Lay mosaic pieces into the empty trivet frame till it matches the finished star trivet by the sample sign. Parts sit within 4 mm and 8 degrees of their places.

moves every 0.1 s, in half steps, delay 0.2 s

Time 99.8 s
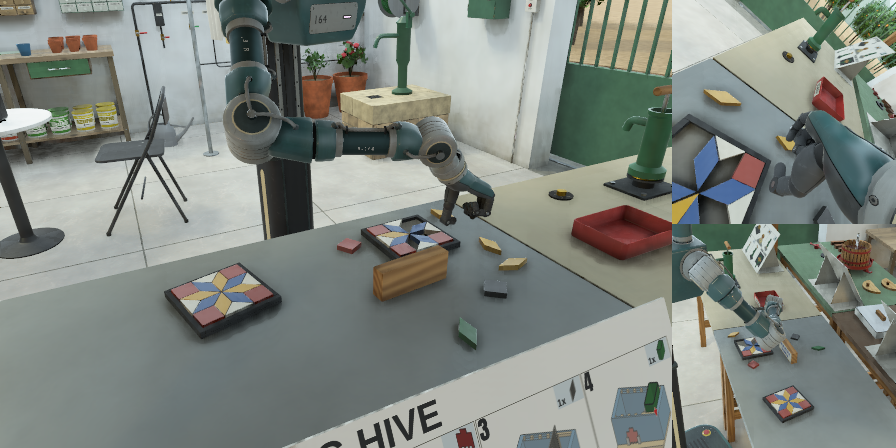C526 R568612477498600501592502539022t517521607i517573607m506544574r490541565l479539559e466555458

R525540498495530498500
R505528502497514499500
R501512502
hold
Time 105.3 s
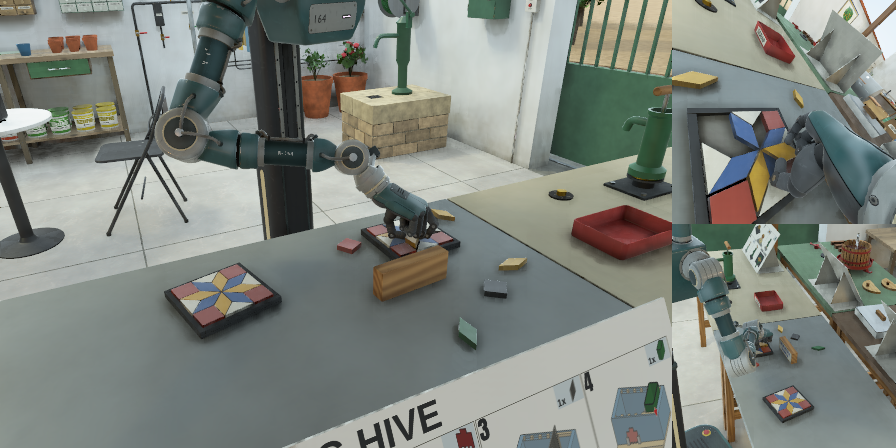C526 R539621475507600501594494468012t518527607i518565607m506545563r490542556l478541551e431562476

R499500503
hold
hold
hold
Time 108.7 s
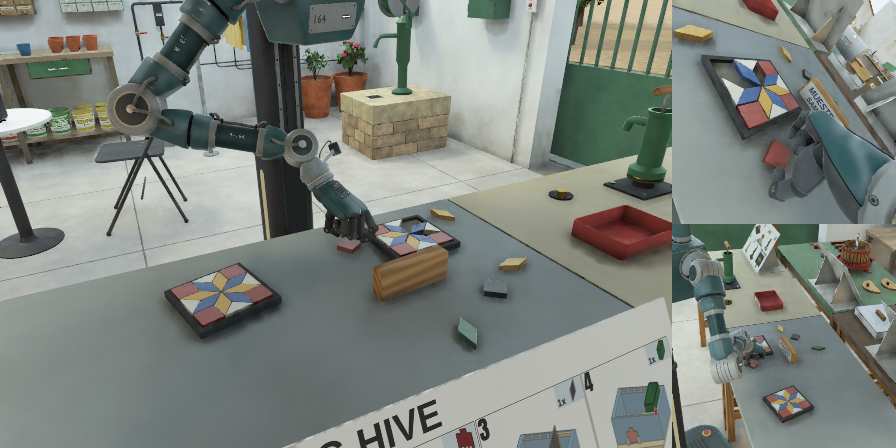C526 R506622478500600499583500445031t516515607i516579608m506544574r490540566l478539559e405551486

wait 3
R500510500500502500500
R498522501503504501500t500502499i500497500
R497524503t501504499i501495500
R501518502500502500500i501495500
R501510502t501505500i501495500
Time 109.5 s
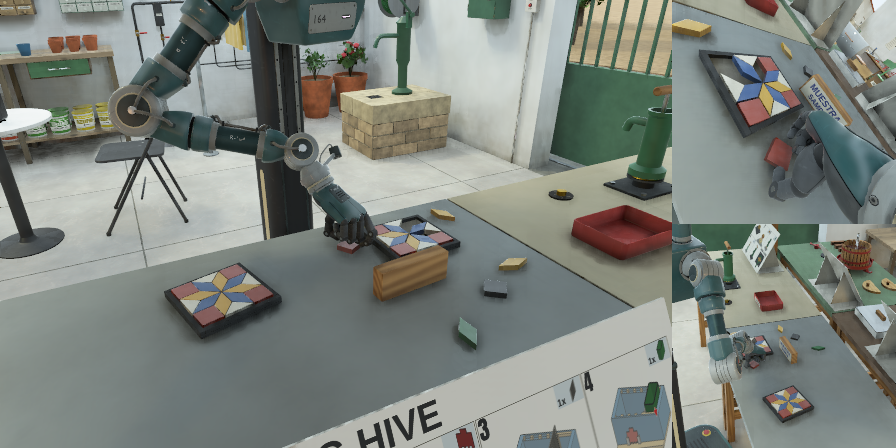C526 R506625478499600500582501443029t516516607i516577608m506544574r490540566l478539559e405552487

Rt500504500i500495500
Ri500495500
Rt500499500i500499500
Rt500501499i501497498m500500498r500500498l501500499
Rt500503499i501496498m500500497r500500497l501500497
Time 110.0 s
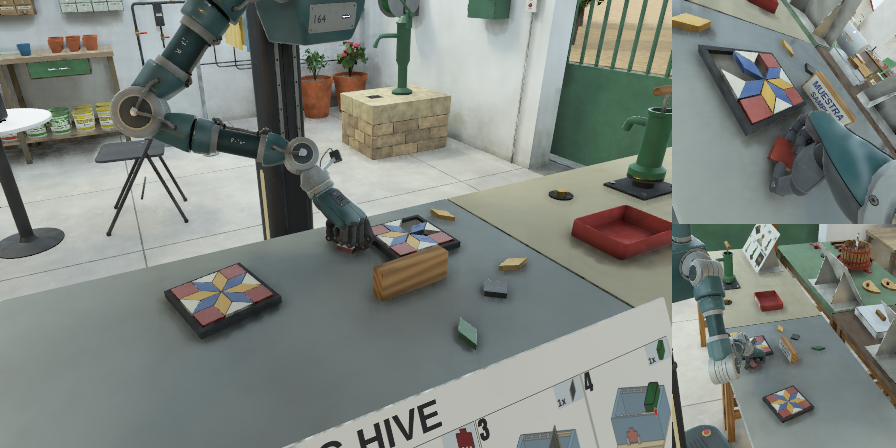C526 R506627478500600500582500443021t517521607i517571608m506544574r490540566l478539559e405553488

Rm500500497r500500497
Rt500505499i500495499m500500497r500500497l501500497
Rm500500497r500500497
R501492502m500500497r500500497l500501498
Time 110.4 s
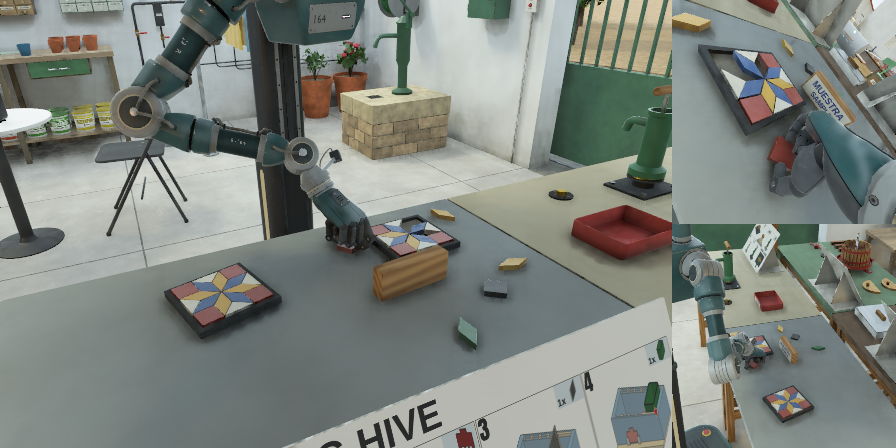C526 R506627478500600500582500443021t517521606i517570607m506544571r490540563l479539556e405553488

R501482502m500500497r500500497l500500498
R506464504500492500500
R516446509500480500500m500500497r500501497l500501498
R537440521500462500500
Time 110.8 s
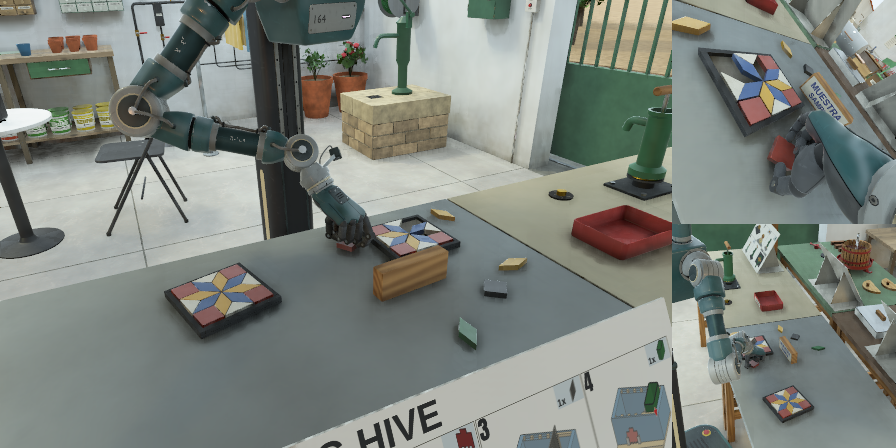C526 R506623478500600500583500444020t517521607i517571608m506544567r490540559l479540553e405551487

R563444535500448500500m500500497
R584460547500438500500
R595476553500434500500m500501498r500501499l500501499
R598492556500434500500
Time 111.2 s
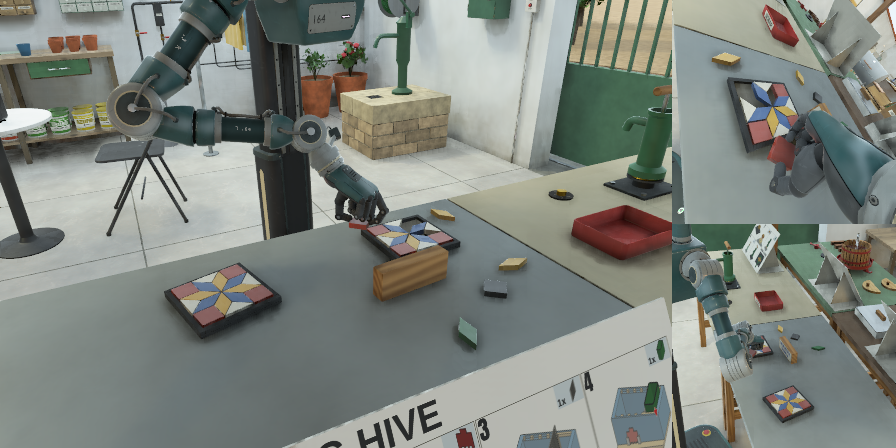C526 R517613484500600499597500474020t517522607i517571608m506544564r490541557l478541552e412551475

R598504556500434500500
R593514554502438499500r499502499
R584526547502442499500
R564534537502454499500
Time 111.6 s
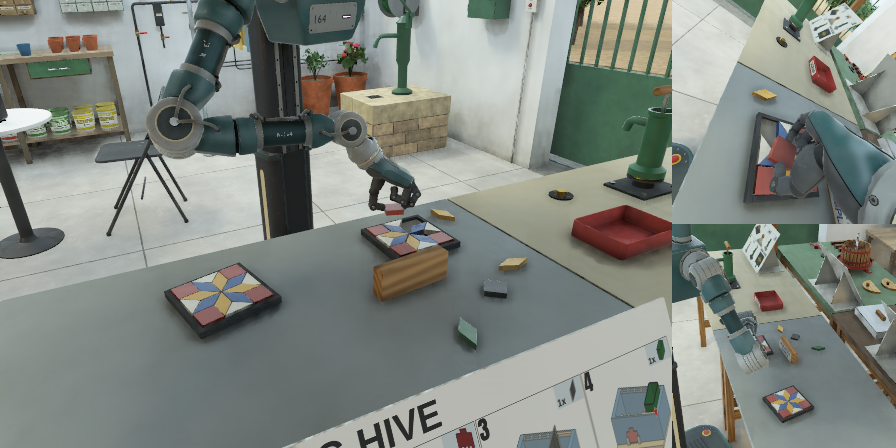C526 R536613495499600498598501519021t517522607i517571608m506545563r490542556l478542551e433557466

R538536523499468498500
R515528512500482500500
R504514505
hold
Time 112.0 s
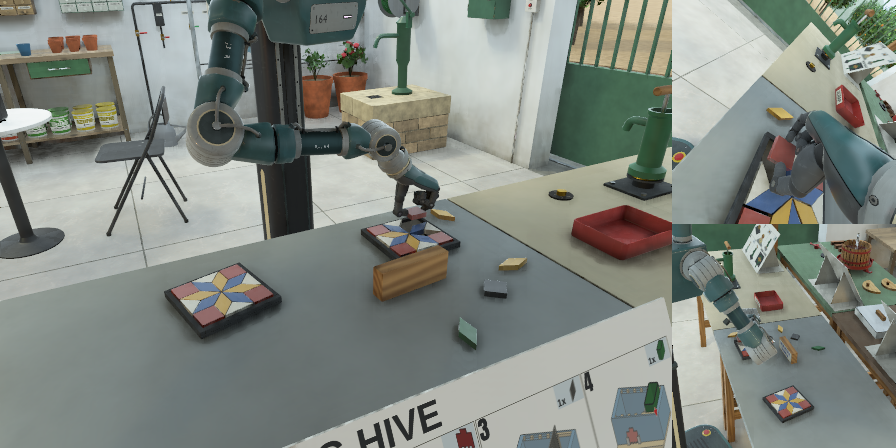C526 R545619500500600498590501543021t517522607i517571608m506545563r490543556l478542551e446557462

hold
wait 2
R499504504502498499500
R500506506503498501500
R500508506503498501500
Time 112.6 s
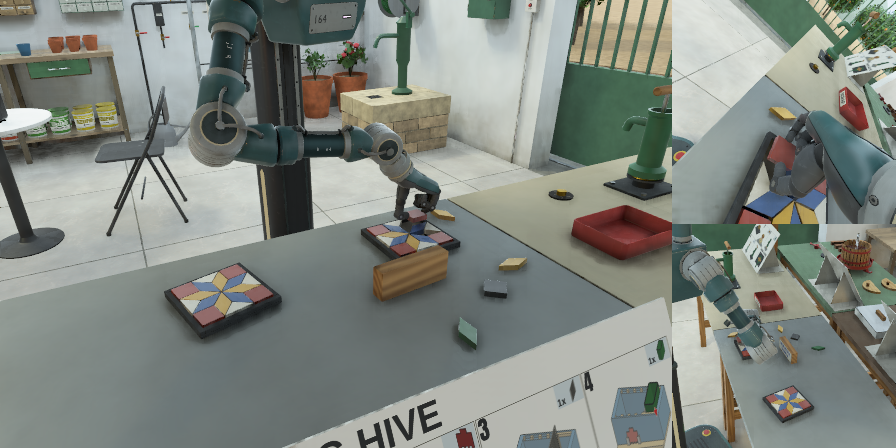C526 R545620500500600499590501544021t517522607i517571608m506545563r490543556l478542551e447557462

R501506504
R501506502
R500506500
R500508500
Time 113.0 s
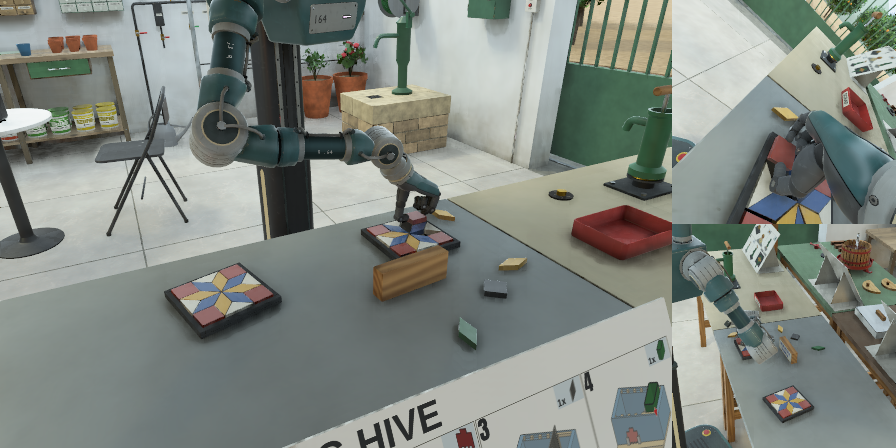C526 R545621501499600500589501545021t517522607i517571608m506545563r490543556l478542551e447558462

R500508500
R501506502
hold
hold
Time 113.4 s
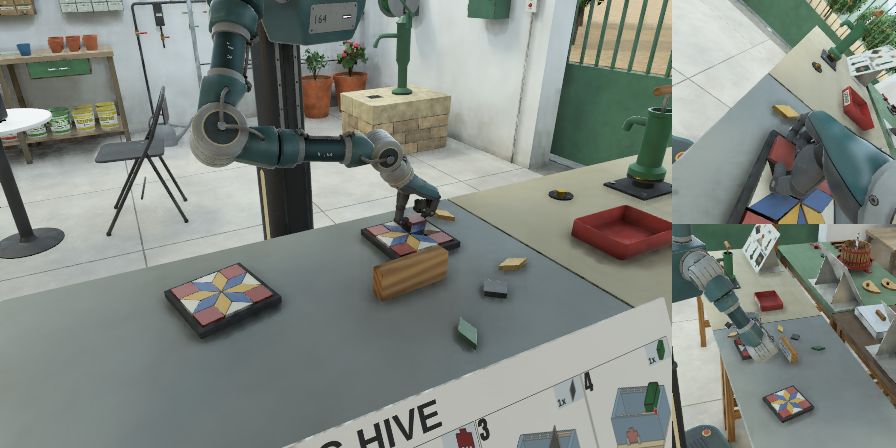C526 R545623500499600501589500545021t517522607i517571608m506545563r490543556l478542551e447558462

hold
Rt500502499i500497499
Rt501500500i500499500
Rt500499500i500501500
Rt500498500i500502500
Rt499497500i500503500
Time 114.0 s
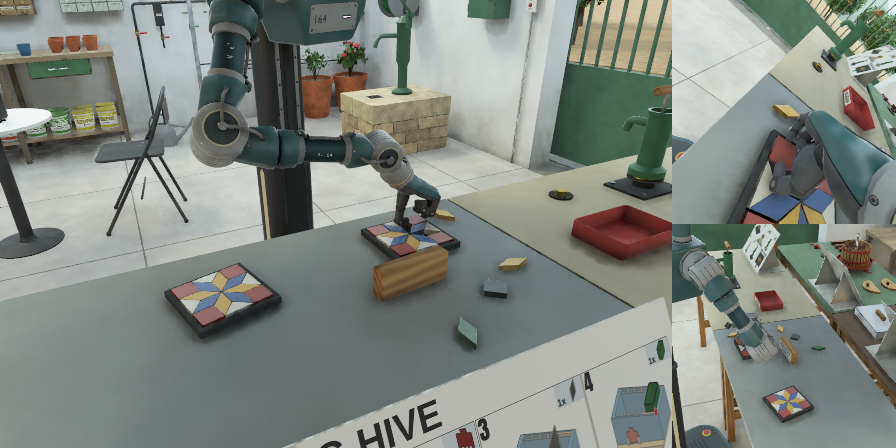C526 R545623500499600501589500545022t517521607i517571608m506545563r490543556l478542551e447558462

Rt499497500i499504500m500499505r500499502l500499501
Rm500498507r500498506l501498505
Rm500498507r500499504l500499504
Rm500500506r501497504l501498504
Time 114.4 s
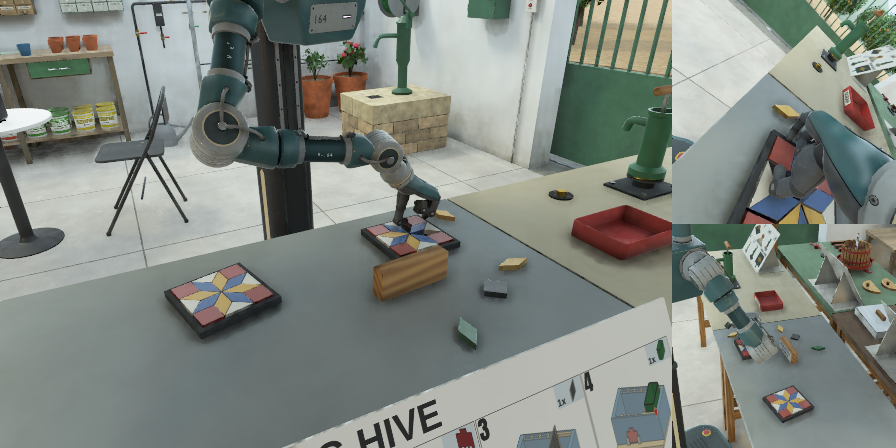C526 R545623500499600501589500545026t516518607i516575608m506543567r490542558l478541553e447558462

Rm500501504r501498504l501498503
R501492502m500501503l501499503
R499480503
R507464508500502500500t500502499i500499499r499501502l500501502
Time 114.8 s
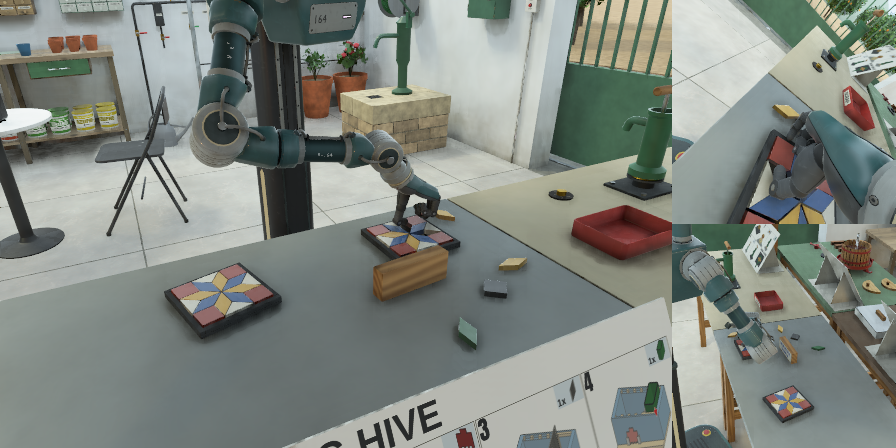C526 R545623500499600501589500545027t516518607i516576608m506544573r491539564l479538558e447558462

R519452517500504500500t501504499i501496499m500500499r499501500l500501500
R543454532498506501500t500501500i500499500m500500501r500501501l500500501
R570470547498508501500t500502500i500498500m500500499l501500500e569526527
R582498558497510499500t500500501m500500501r500500501l500500501e579532542
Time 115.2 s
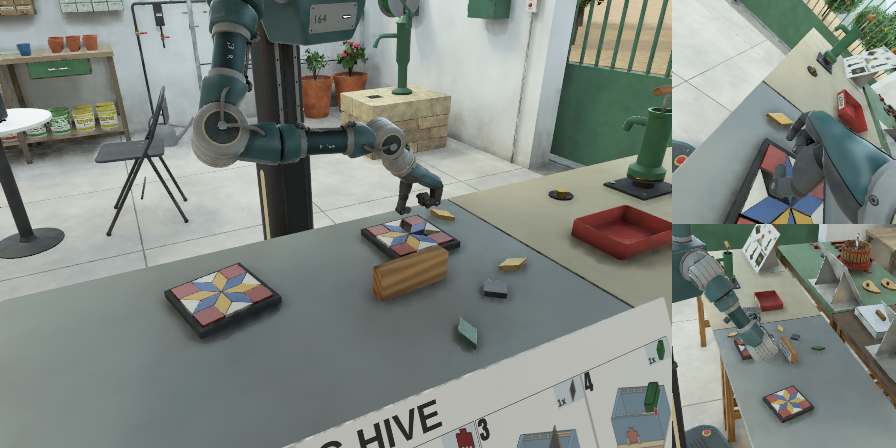C526 R548614503499600500590501543023t516520606i517573607m506544574r490540565l479539559e450558463

R574528552497510499500t500501500i500498500
R547544538497508499500t500503499i500496499m500500498r500500498l500500498
R524546521t500501500i500500501m500500501r500500501l501500500
R507532508499504498500m500500501r500500501l500500501
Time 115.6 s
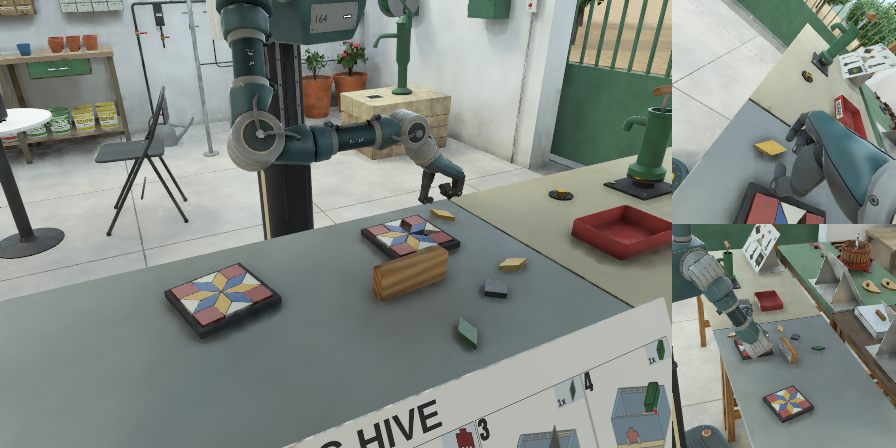C526 R563618513499600499593501537021t516521606i517571607m506544574r490540565l479539559e464564471

R501516502l500500501
Ri500501500
hold
hold
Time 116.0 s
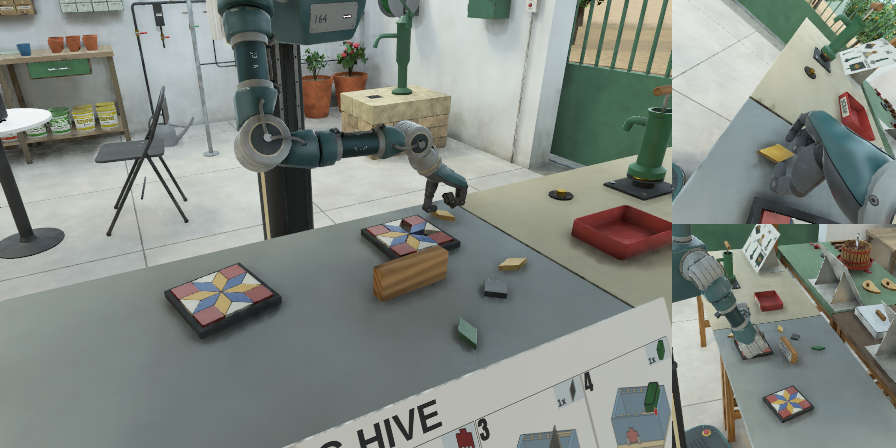C526 R564622513500600499594500535021t516522607i517572608m506544575r490540566l479539560e464566474

R499510504500498500500
R500520506t501503500i500497500
R499522504501498502500t501505500i501495500
R499516504i501495500
R501510502i501495500
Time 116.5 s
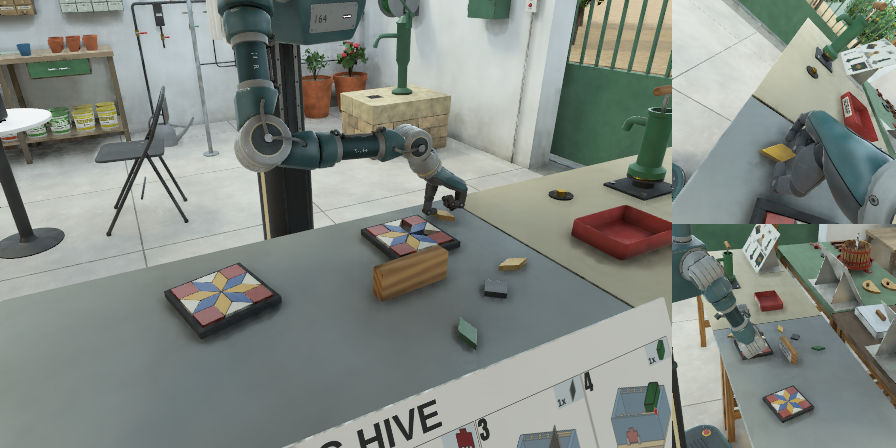C526 R564625514500600499593501536017t517524607i517570608m506544575r490540566l479539560e465566474

Ri500495500
Rt500497500i500495500
Rt500499499i500498499m500500499r500500499
Rt500503499i501497498m500500497r500500497l500500498
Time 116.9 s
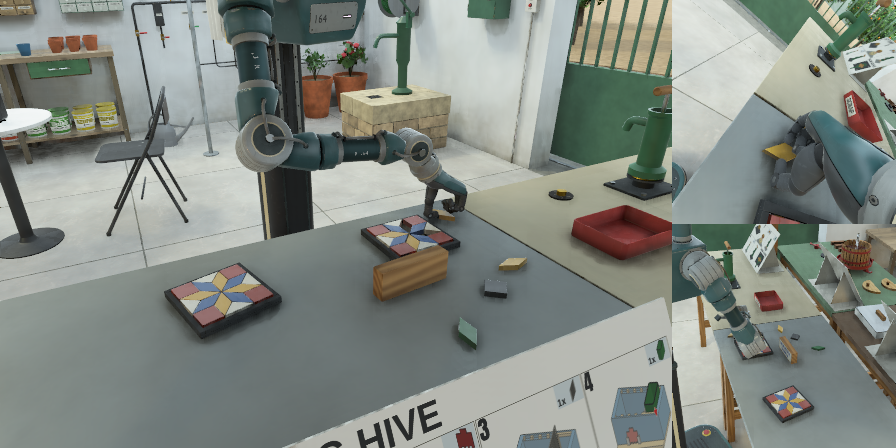C526 R564626514499600499593501537013t517525607i517565608m506544575r490540566l479539560e465566475

Rt500505498l501500497
Rt500506499i500496499m500500497r500500497
Rm500500497r500500497l501501497
Ri501494498m500500497r500500497
